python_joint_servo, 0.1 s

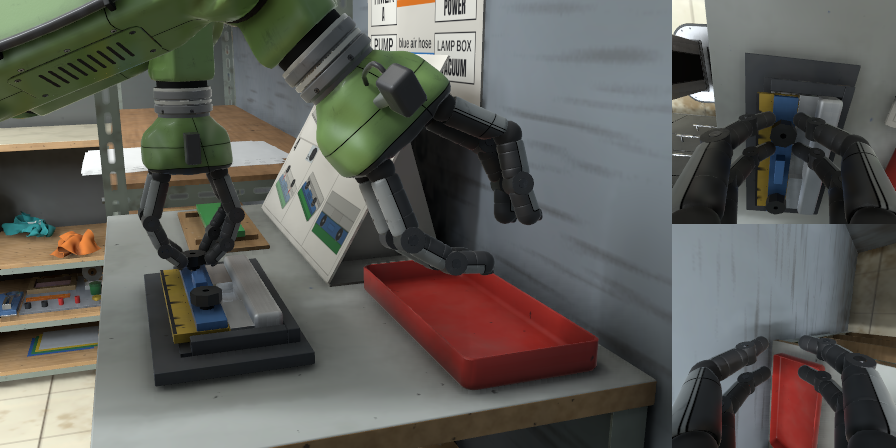R joints 20 -27 76 61 157 80 -40, 593 -391 1022, 64 -24 -73, -76 -4 -65, 30, tips 18 -23 147, 18 23 147, -18 23 147, -18 -23 147. L joints -35 -8 57 61 125 142 -19, 431 -48 932, 0 0 -100, 100 2 0, 17, tips 18 17 147, 18 -16 146, -18 -17 146, -18 17 146. Torso joints 778. Base. Camera 330 -816 1155, 32 91 -25, 94 -33 -2
right.servo_j([0.358, -0.464, 1.333, 1.061, 2.740, 1.391, -0.702])
right.gripper.move(0.030)
right.move_thumb(0.018, -0.023, 0.147)
right.move_index(0.018, 0.023, 0.147)
right.move_middle(-0.018, 0.023, 0.147)
right.move_ring(-0.018, -0.023, 0.147)
left.servo_j([-0.611, -0.137, 0.989, 1.065, 2.174, 2.478, -0.337])
left.gripper.move(0.017)
left.move_thumb(0.018, 0.017, 0.147)
left.move_index(0.018, -0.016, 0.146)
left.move_middle(-0.018, -0.017, 0.146)
left.move_ring(-0.018, 0.017, 0.146)
torso.move(0.778)
base.move(0.000, 0.000, 0.000)

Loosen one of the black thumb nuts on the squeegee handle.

left.servo_j([-0.612, -0.174, 1.068, 0.997, 2.210, 2.427, -0.769])
left.move_index(0.018, -0.017, 0.147)
